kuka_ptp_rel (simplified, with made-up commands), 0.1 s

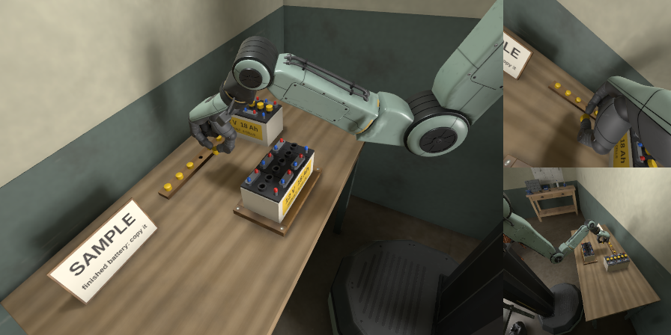R joints -23 13 105 -14 -83 21, 619 195 102, 1 0 -100, 100 0 1, 4, tips 22 37 129, 25 69 131, 8 53 78, -13 49 70. Torso joints 678. Base. Camera 239 571 539, 42 -58 -70, -85 -52 -9

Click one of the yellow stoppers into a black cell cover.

PTP_REL {A1 -2.38, A2 -1.70, A3 3.97, A4 -1.30, A5 -2.75, A6 1.30}
GRIP(0.0)
SET_thumb({thumb_x -0.4, thumb_y 1.0, thumb_z 0.0})
SET_index({index_x 0.3, index_y -1.8, index_z -0.5})
SET_ring({ring_x 0.0, ring_y 0.6, ring_z -1.0})
